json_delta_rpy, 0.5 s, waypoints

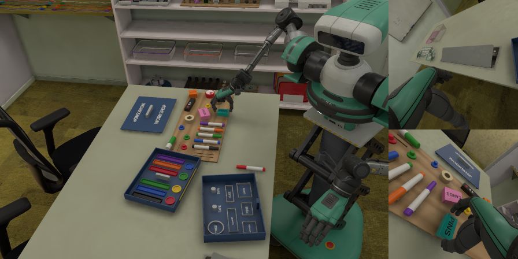R 181 -549 44, -1 0 -100, 64 -77 0, 65, tips 15 8 124, 24 87 126, 6 87 125, -10 40 67, -21 39 59. L 552 294 246, 1 0 -100, -100 0 -1, 96, tips 15 12 123, 21 -106 124, 4 -106 125, -13 -107 122, -28 -104 102. Base. Camera 1216 642 1196, -45 -63 -63, -78 62 -6

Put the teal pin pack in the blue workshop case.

{"right": {"position": {"x": -0.3, "y": 0.6, "z": -11.2}, "rotation": {"roll": -0.1, "pitch": 0.0, "yaw": 0.0}, "grip": 0.40, "thumb": {"thumb_x": 0.1, "thumb_y": 6.4, "thumb_z": 0.0}, "index": {"index_x": 0.0, "index_y": -8.5, "index_z": 0.0}, "middle": {"middle_x": 0.0, "middle_y": -7.0, "middle_z": -0.4}, "ring": {"ring_x": 0.0, "ring_y": 0.1, "ring_z": 0.2}, "little": {"little_x": 0.2, "little_y": 0.0, "little_z": -0.1}}, "left": {"position": {"x": -0.1, "y": 0.2, "z": 0.1}}, "base": {"forward": 0.1, "left": 0.0, "turn_left": 0.0}}
